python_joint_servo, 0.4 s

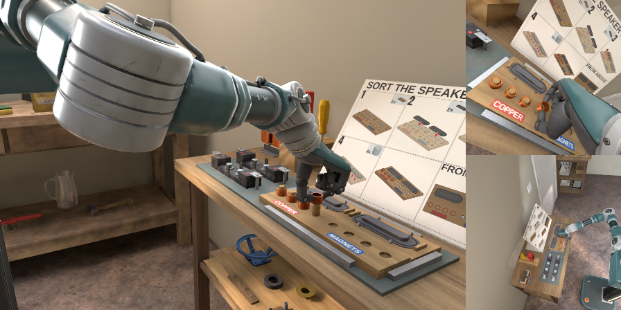R joints 26 72 -43 109 45 -50 41, 509 -330 51, 0 0 -100, 100 0 0, 10, tips 17 29 107, 18 63 108, 6 45 63, -10 43 56, -22 42 51. Torso joints 727. Base. Camera 58 -802 334, 46 84 -28, 88 -48 0
arm.servo_j([0.447, 1.265, -0.755, 1.901, 0.790, -0.868, 0.724])
arm.gripper.move(0.010)
arm.move_thumb(0.017, 0.029, 0.107)
arm.move_index(0.018, 0.063, 0.108)
arm.move_middle(0.006, 0.045, 0.063)
arm.move_ring(-0.010, 0.043, 0.056)
arm.move_little(-0.022, 0.042, 0.051)
torso.move(0.727)
base.move(0.000, 0.000, 0.000)

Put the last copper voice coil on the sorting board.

arm.servo_j([0.437, 1.255, -0.759, 1.887, 0.777, -0.854, 0.725])
arm.gripper.move(0.000)
arm.move_thumb(0.018, 0.035, 0.104)
arm.move_index(0.020, 0.054, 0.104)
